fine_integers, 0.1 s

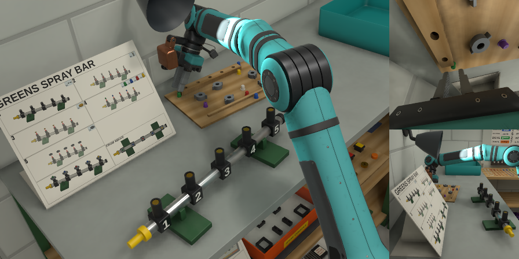R 969 -20 49, -4 50 -87, -100 -8 0, 23. Base. Camera -133 446 782, 72 -33 -61, -49 -87 -10
96879,-1987,4865,-20100,18543,5352,2257,0,0,0

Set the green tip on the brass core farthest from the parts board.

96852,-1860,4414,-20097,18547,5345,2257,-5,9,0
